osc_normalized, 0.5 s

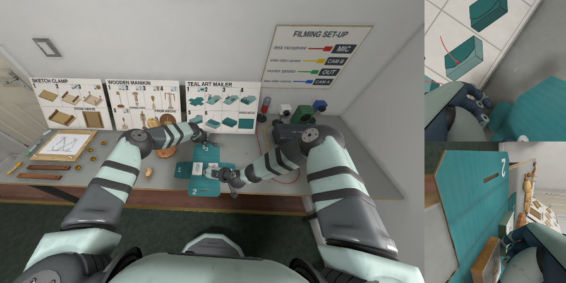R 465 21 9, 64 2 -77, -2 100 1, 48, tips 7 -2 104, 10 81 105, 5 36 62, -8 34 54. L 647 68 4, 0 0 -100, -99 14 0, 30, tips 13 -10 91, 13 -68 91, 5 -36 63, -8 -34 56. Base. Camera 128 4 665, 63 3 -78, 5 -100 0

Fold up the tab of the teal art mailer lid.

[0.000, 0.000, 0.000, 0.000, 0.000, 0.000, -0.18, 0.000, 0.000, 0.000, 0.000, 0.000, 0.000, 0.000, 0.000, 0.000, 0.000, 0.000, 0.000, -0.088, -0.012, 0.009, -0.033, -0.268, 0.013, 0.26, 0.000, 0.000, 0.000, 0.000, 0.000, 0.000, 0.000, 0.000, 0.000, 0.000, 0.000, 0.000, 0.000, 0.000, 0.000]
